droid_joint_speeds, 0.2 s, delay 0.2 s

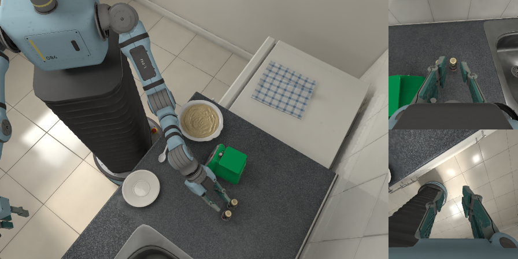R joints 70 0 45 0 -115 163, 553 -212 221, 0 0 -100, 29 -96 0, 40. L joints 43 15 66 -14 -72 34, 610 425 159, 54 46 -71, 65 -76 0, 32. Torso joints 485. Camera 757 306 1106, -41 8 -91, 18 98 1

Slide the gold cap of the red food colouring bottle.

[-0.04, 0.00, 0.07, 0.00, -0.02, 0.00, 0.67, -0.03, 0.00, 0.07, 0.01, -0.03, 0.00, 0.74, -0.051]
